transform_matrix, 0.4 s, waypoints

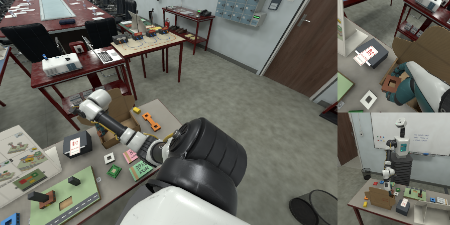R 519 -269 147, -23 35 -91, 87 -35 -35, 44, tips 15 18 124, 23 77 125, 7 78 125, -10 43 56, -22 41 51. Base. Head -65 48. Camera 27 -73 729, 28 -60 -75, -90 -43 0
matrix: 0.440 0.869 -0.228 0.519 0.869 -0.347 0.354 -0.269 0.228 -0.354 -0.907 0.147; gripper: 0.044; thumb: 0.015 0.018 0.124; index: 0.023 0.077 0.125; middle: 0.007 0.078 0.125; ring: -0.010 0.043 0.056; little: -0.022 0.041 0.051
base: 0.000 0.000 0.000
head: -1.126 0.837

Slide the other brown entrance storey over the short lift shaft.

matrix: 0.038 0.943 -0.329 0.554 0.945 0.073 0.320 -0.207 0.326 -0.323 -0.888 0.149; gripper: 0.030; thumb: 0.017 0.043 0.118; index: 0.022 0.063 0.122; middle: 0.006 0.067 0.122; ring: -0.011 0.043 0.056; little: -0.021 0.041 0.051
base: 0.000 0.000 -0.001
